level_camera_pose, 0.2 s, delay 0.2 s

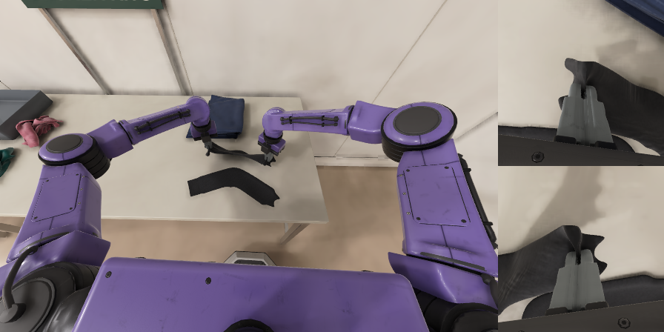R 86 590 425, -1 100 1, 77 1 -64, 3. L -181 585 490, -3 100 8, 96 0 27, 4. Base. Head 3 57. Camera 1486, 0 84 54, 100 0 0
R521648356499600501577501436003 L455646372497600508596500527004 B500500500 E500500

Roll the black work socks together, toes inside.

R518642346500600501579500439001 L453639360499600504595500530000
